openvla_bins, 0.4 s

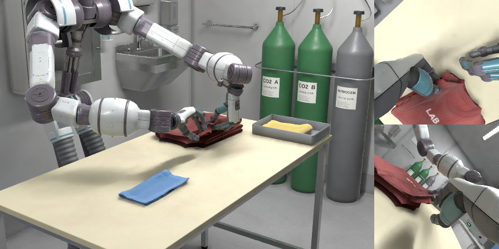R 45 29 2159, 53 60 60, 38 -80 47, 31, tips 21 32 153, 30 83 154, 6 84 155. L 115 -1 2270, -64 44 63, -49 -87 11, 1, tips 21 -44 155, 30 -67 156, 5 -64 156. Base. Camera 764, 0 -96 -29

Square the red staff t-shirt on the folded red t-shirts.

120 123 158 130 124 105 65 128 128 128 128 128 128 128 128 128 128 128 128 128 128 128 0 128 128 128 128 128 128 128 128 128 128 128 128
